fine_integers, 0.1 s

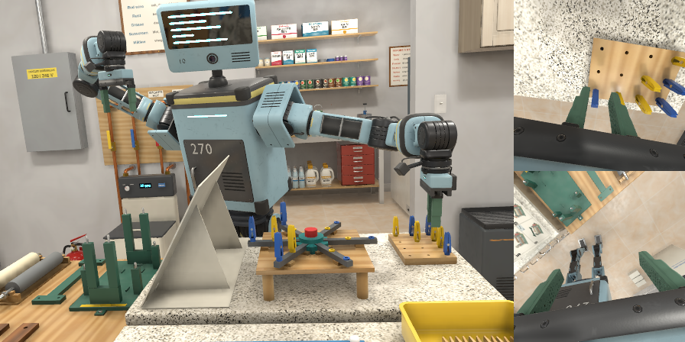R 326 -190 1317, 0 0 -100, 0 -100 0, 110. L 232 752 1004, 1 -2 -100, -94 -35 0, 28. Base. Camera 1293 885 1336, -85 -50 -18, -50 86 -6
32604,-19036,131668,31386,22,15,11000,23155,75212,100409,25764,-17814,231,2844,0,0,0

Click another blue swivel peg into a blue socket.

32608,-19050,131676,31380,21,14,11000,22355,77838,99310,26563,-16866,64,2844,5,-7,0
